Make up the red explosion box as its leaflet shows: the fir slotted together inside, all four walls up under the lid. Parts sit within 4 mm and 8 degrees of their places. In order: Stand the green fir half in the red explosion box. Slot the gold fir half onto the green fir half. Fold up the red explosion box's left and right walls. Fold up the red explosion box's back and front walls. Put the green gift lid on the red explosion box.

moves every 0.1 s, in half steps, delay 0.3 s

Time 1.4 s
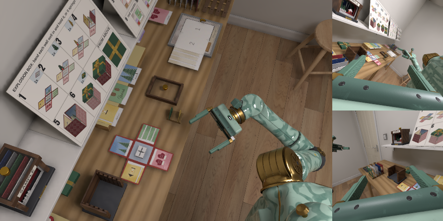C562 R536746353415507448447488584110e637769343 L507732230488507599592464514110e564776156

hold
B500497497
B501490488
B502480477
B503471466
B503462456
B503455448
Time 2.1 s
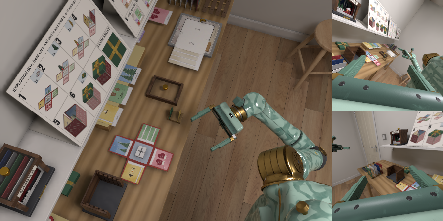C562 R538745357414507450450488585110e638769344 L506732234490507599592464512110e562776159

B503450442
B503446438
B503444436
R502500501 B503446437
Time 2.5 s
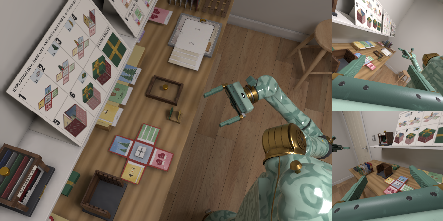C562 R550746382408507462462488592110e647769355 L501732266504507600593464499110e549776180

B503449440
B503454447
B503460454
B503468463
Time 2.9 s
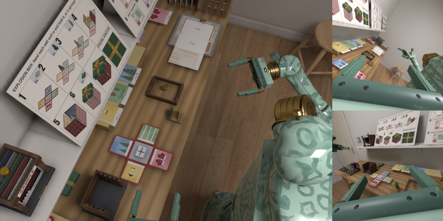C562 R573746414402507480479488597110e662769368 L503732309522507597591464482110e533776215

B502477474
B501487486
hold
hold
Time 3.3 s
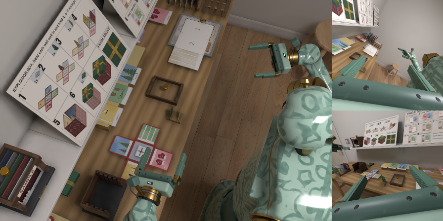C562 R591746433401507492492488599110e675769376 L509732337534507594588464470110e526776243

hold
hold
hold
hold
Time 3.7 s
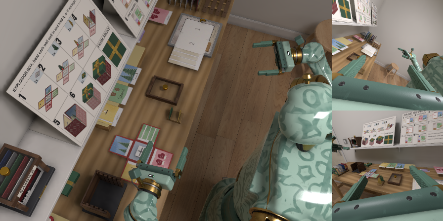C562 R593746434400507494493488599110e678769378 L510732340536507593588464469110e526776248

hold
E508498
E529493
E561485
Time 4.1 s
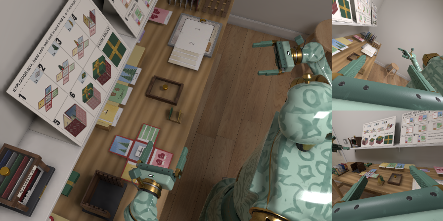C562 R593746434400507494493488599110e678769378 L510732340536507593588464469110e526776248

E595476
E622470
E635466
E634467
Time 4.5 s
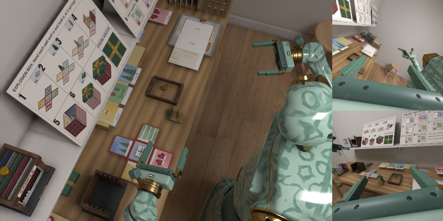C562 R593746434400507494493488599110e678769378 L510732340536507593588464469110e526776248

E618471
E589478
E553487
hold
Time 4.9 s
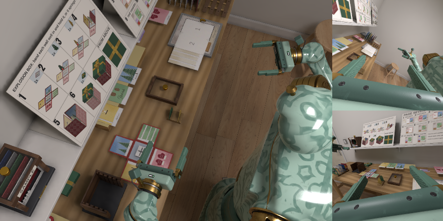C562 R593746434400507494493488599110e678769378 L510732340536507593588464469110e526776248

hold
hold
hold
hold
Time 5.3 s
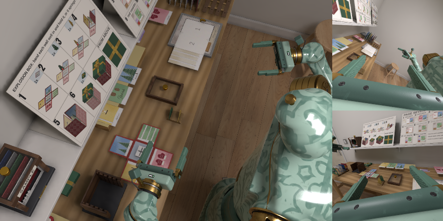C562 R593746434400507494493488599110e678769378 L510732340536507593588464469110e526776248

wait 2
L501500504
L503500514500502500500
L506502530498506501500e484492514
L509504543496508501500e474486518
L513508555496510501500e468482524
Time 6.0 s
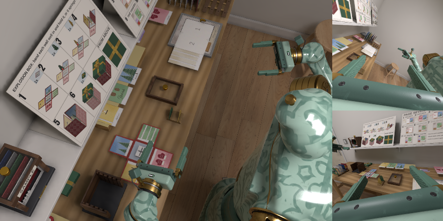C562 R593746434400507494493488599110e678769378 L510732340536507593588464469110e526776248

L518514568494510502500e465480532
L523520577491512505500e460472536
L529528583487512507500e456466539
L532540584484512510500e455460541
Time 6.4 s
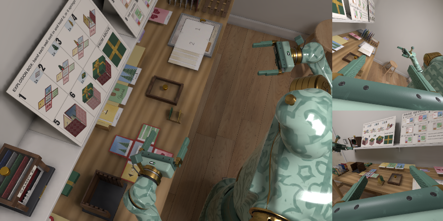C562 R593746434400507494493488599110e678769378 L512734350542510590586464464110e521773252

L532552584481510513500e455454541
L531564580479508518500e455446541
L525576572476506521500e456442539
L514586559475504524500e460438537
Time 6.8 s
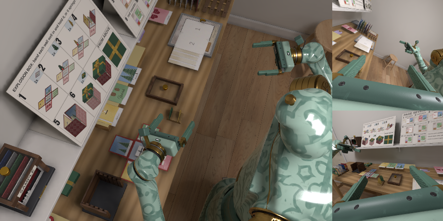C562 R593746434400507494493488599110e678769378 L518741368549521585584465459110e512766261

L502592546476504528500e463436534
L485594531475502530500e468434530
L470592517475498532500e471434527
L458586506477496531500e476436521
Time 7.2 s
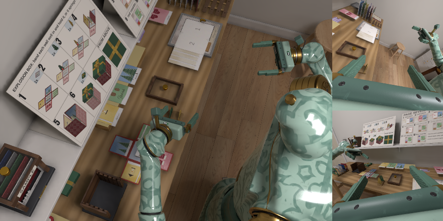C562 R593746435400507494493488599110e678769378 L523757383548542577587472460110e503755270

L451576498479496531500e481442519
L448562491482496528500e486448515
L449548488485498524500e489456512
L455536488488498521500e493466509
